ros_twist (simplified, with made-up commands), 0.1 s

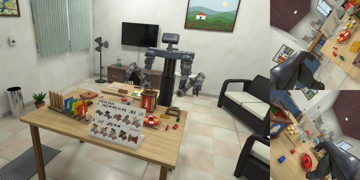R 349 -366 241, 46 -14 -88, 87 27 41, 80, tips 15 -1 124, 24 95 126, 6 95 125, -10 40 66, -21 39 60. L 351 375 244, 46 15 -87, -87 28 -41, 86, tips 15 4 124, 24 -97 126, 6 -97 126, -10 -40 66, -21 -39 60. Base. Camera 2119 428 906, -87 -34 -37, -39 92 6

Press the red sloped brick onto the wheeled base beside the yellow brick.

right_twist: {linear: {x: 0.000, y: 0.000, z: 0.000}, angular: {x: 0.00, y: 0.00, z: 0.00}}
right_gripper: {position: 0.080}
right_thumb: {thumb_x: 0.000, thumb_y: 0.000, thumb_z: 0.000}
right_index: {index_x: 0.000, index_y: 0.000, index_z: 0.000}
right_middle: {middle_x: 0.000, middle_y: 0.000, middle_z: 0.000}
right_ring: {ring_x: 0.000, ring_y: 0.000, ring_z: 0.000}
right_little: {little_x: 0.000, little_y: 0.000, little_z: 0.000}
left_twist: {linear: {x: 0.000, y: 0.000, z: 0.000}, angular: {x: 0.00, y: 0.00, z: 0.00}}
left_gripper: {position: 0.086}
left_thumb: {thumb_x: 0.000, thumb_y: 0.000, thumb_z: 0.000}
left_index: {index_x: 0.000, index_y: 0.000, index_z: 0.000}
left_middle: {middle_x: 0.000, middle_y: 0.000, middle_z: 0.000}
left_ring: {ring_x: 0.000, ring_y: 0.000, ring_z: 0.000}
left_little: {little_x: 0.000, little_y: 0.000, little_z: 0.000}
cmd_vel: {linear: {x: -0.110, y: 0.298}, angular: {z: -0.04}}
